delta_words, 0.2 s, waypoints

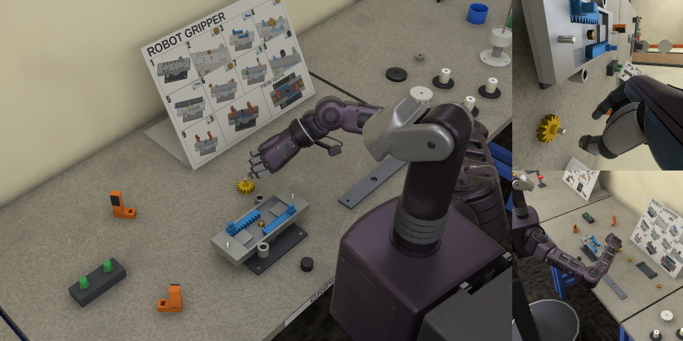R 4 966 1000, -60 71 36, -52 -1 -85, 14, tips 13 21 105, 13 58 106, 5 36 62, -9 34 55, -18 33 50. Base. Camera 1046, 0 70 72, 100 0 0

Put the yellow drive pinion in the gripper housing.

R left 2 down 22 away 1 tipaway 0t500500500i500500500m500500499r500500499l500500500
